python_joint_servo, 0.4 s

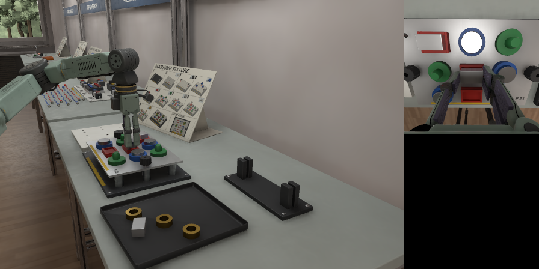R joints -50 105 73 114 70 99 -57, 641 -70 958, 0 0 -100, -18 -98 0, 45. Torso joints 615. Base. Camera 179 -1015 1305, 59 74 -31, 78 -63 0
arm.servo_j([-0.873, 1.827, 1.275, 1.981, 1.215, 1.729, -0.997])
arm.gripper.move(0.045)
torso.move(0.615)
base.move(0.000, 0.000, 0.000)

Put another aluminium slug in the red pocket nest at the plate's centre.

arm.servo_j([-0.874, 1.817, 1.290, 1.992, 1.229, 1.717, -1.000])
arm.gripper.move(0.034)
